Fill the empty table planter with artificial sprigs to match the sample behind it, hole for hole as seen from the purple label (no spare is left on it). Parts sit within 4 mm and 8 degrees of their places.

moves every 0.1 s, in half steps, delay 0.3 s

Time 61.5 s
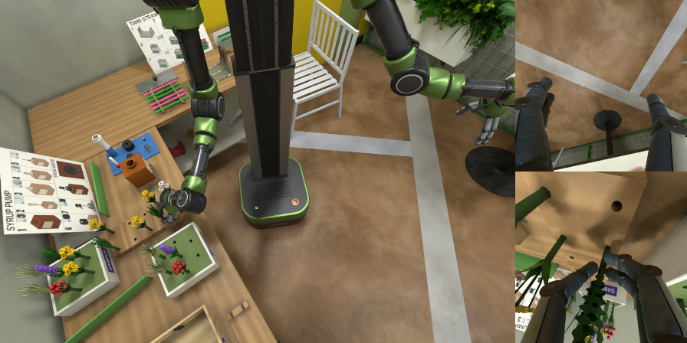C559 R391716328445582484564529429008t500487646i512512647m488512647e444649406 L689688400500600500487500599126t500575645i512426647m488426647e609630409

Rt500504498i500499499m500496498
Rt500505498i500499499m500495498
R498498502t500505498
R498484502t500504499
R498466502
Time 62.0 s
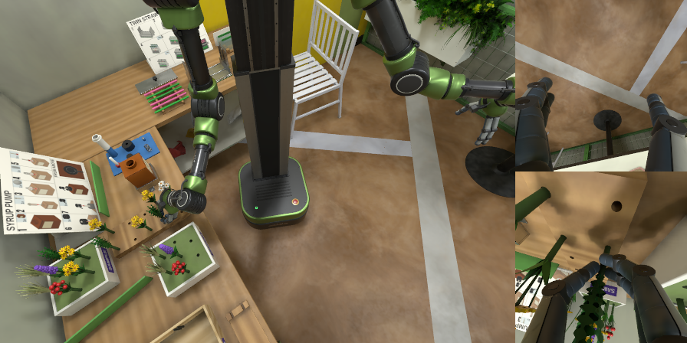C559 R391716328445582484564529429001t500490646i512506646m488511647e444649407 L689688400500600500487500599126t500575645i512426647m488426647e609630409

R498444500
R500428500500498500500
R511410490500492500500
R521400481500482500500
R531406467500470500500
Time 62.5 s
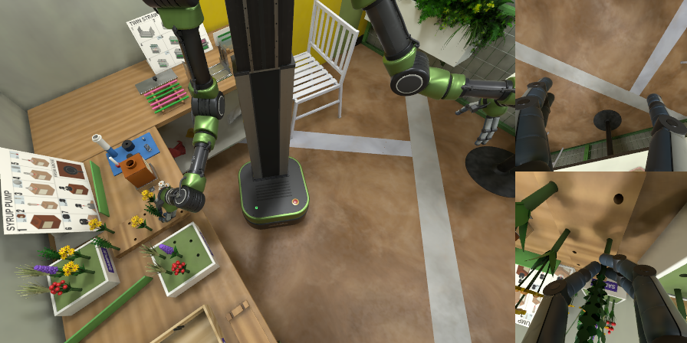C559 R391710328445582484564529429001t500491646i512506646m488511647e445649408 L689688400500600500487500599126t500575645i512426647m488426647e609630409

R536422456500460500500
R535442450500456500500
R535456448498454500500
R534468446498452500500
R534476444498452500500
